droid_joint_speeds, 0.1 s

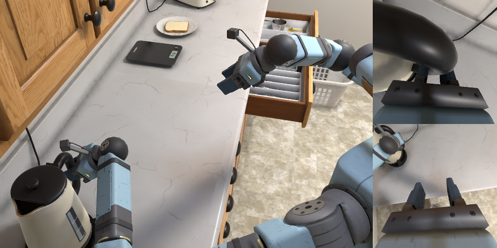R joints 94 -4 -64 98 -123 90 54, 485 205 398, 55 49 -68, 66 -75 0, 49. L joints 48 73 -45 102 -153 82 81, 622 646 164, 51 63 -58, 80 -59 6, 26. Torso joints 423. Camera -166 736 991, 63 -39 -67, -53 -85 0

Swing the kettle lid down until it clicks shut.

[0.00, 0.00, 0.00, 0.00, 0.00, 0.00, 0.00, 0.48, -0.03, -0.01, -0.01, -0.01, -0.02, -0.03, 0.03, 1.00, -0.001]
